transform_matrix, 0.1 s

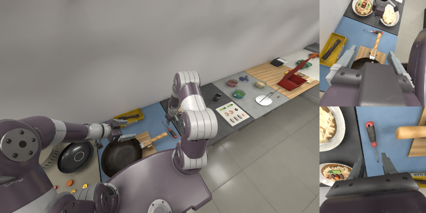R 361 -291 146, 1 -1 -100, -15 99 -1, 50. L 323 15 344, 12 -72 -69, -98 -18 2, 94. Base. Camera 10 -32 893, 56 -25 -79, -41 -91 0
right matrix: -0.989 -0.150 0.011 0.361 -0.150 0.989 -0.007 -0.291 -0.009 -0.009 -1.000 0.146; gripper: 0.050
left matrix: 0.140 -0.983 0.119 0.323 -0.671 -0.182 -0.718 0.015 0.728 0.020 -0.685 0.344; gripper: 0.094
base: 0.000 0.000 0.000

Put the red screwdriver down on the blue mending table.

right matrix: -0.988 -0.151 0.003 0.360 -0.151 0.988 -0.006 -0.292 -0.002 -0.006 -1.000 0.157
left matrix: 0.140 -0.983 0.120 0.323 -0.671 -0.183 -0.718 0.015 0.728 0.020 -0.685 0.344
